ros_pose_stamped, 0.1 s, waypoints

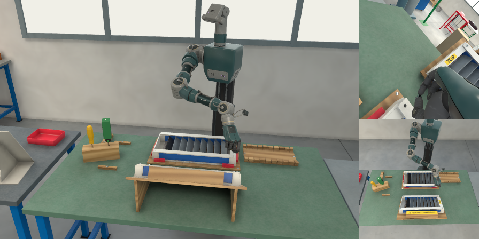R 516 292 101, 1 0 -100, 74 67 0, 0, tips 18 37 106, 18 59 107, 7 44 65, -10 42 58, -21 41 53. Base. Camera 1824 705 926, -79 -44 -43, -49 87 0
pose: {position: {x: 0.5160, y: 0.2918, z: 0.1009}, orientation: {x: 0.404, y: 0.915, z: 0.001, w: 0.003}}
gripper: {position: 0.0000}
thumb: {thumb_x: 0.0175, thumb_y: 0.0374, thumb_z: 0.1061}
index: {index_x: 0.0183, index_y: 0.0589, index_z: 0.1074}
middle: {middle_x: 0.0068, middle_y: 0.0443, middle_z: 0.0646}
ring: {ring_x: -0.0099, ring_y: 0.0420, ring_z: 0.0580}
little: {little_x: -0.0211, little_y: 0.0408, little_z: 0.0526}
base: {forward: 0.0000, left: 0.0000, turn_left: 0.000}

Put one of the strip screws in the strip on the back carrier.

pose: {position: {x: 0.5061, y: 0.2912, z: 0.0894}, orientation: {x: 0.408, y: 0.913, z: 0.001, w: -0.001}}
thumb: {thumb_x: 0.0178, thumb_y: 0.0404, thumb_z: 0.1047}
index: {index_x: 0.0188, index_y: 0.0567, index_z: 0.1059}
middle: {middle_x: 0.0068, middle_y: 0.0443, middle_z: 0.0645}
ring: {ring_x: -0.0102, ring_y: 0.0414, ring_z: 0.0594}
little: {little_x: -0.0208, little_y: 0.0408, little_z: 0.0526}
base: {forward: 0.0000, left: -0.0001, turn_left: 0.000}
